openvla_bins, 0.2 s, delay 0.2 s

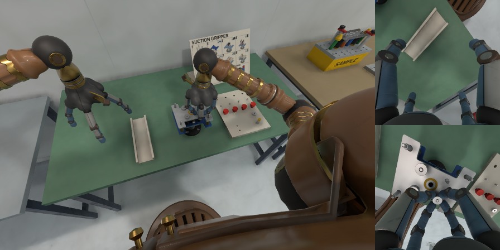R 60 -61 774, 0 55 83, 100 4 -2, 22, tips 0 -21 179, 20 -2 178, 2 20 179, -21 2 178. L -354 -34 654, 0 55 83, 30 79 -53, 195, tips 0 110 179, 110 0 179, 0 -110 179, -109 0 179. Camera 771, 0 -55 -83

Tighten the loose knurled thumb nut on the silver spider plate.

128 128 128 128 128 128 36 128 128 128 130 127 127 128 129 129 127 128 129 128 128 128 128 128 128 255 128 128 128 128 128 128 128 128 128 128 128 128
